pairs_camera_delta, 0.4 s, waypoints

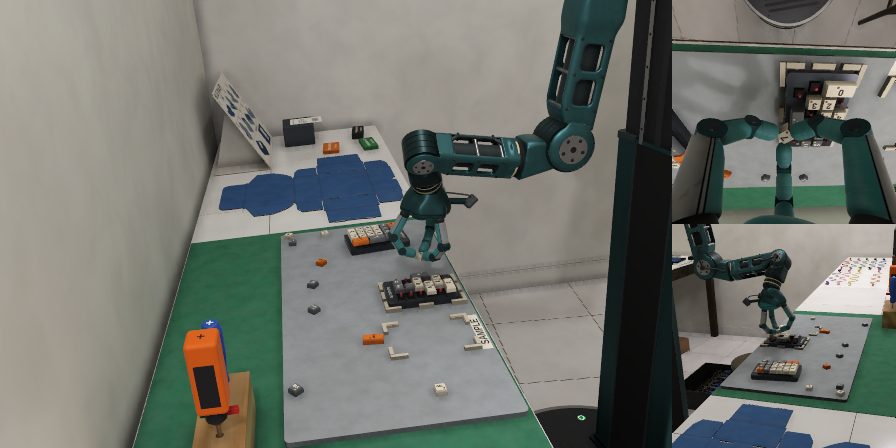R 169 67 1320, -5 94 35, -40 30 -87, 17, tips 0 -16 136, 14 8 136, -15 9 136. Base. Camera 663, -9 -91 -39

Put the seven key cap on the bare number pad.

position x=-9 y=+29 z=-57 rotation rx=+1.6 ry=-36.6 rz=-23.7 grip=-15 thumb thumb_x=+0 thumb_y=+3 thumb_z=-3 index index_x=-7 index_y=-4 index_z=-5 middle middle_x=+7 middle_y=-5 middle_z=-5
